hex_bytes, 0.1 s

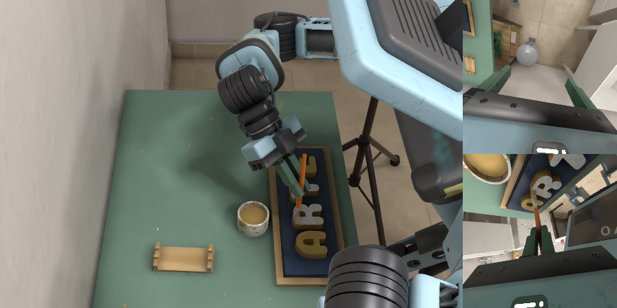R 142 882 735, 52 70 -50, 70 -1 71, 9. L 124 686 275, 0 100 0, 2 0 -100, 110. Base. Camera 1016, 1 73 68, 100 -2 0

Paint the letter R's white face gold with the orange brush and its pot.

7FE8337FA800800800FFF800800800800800800000800800800
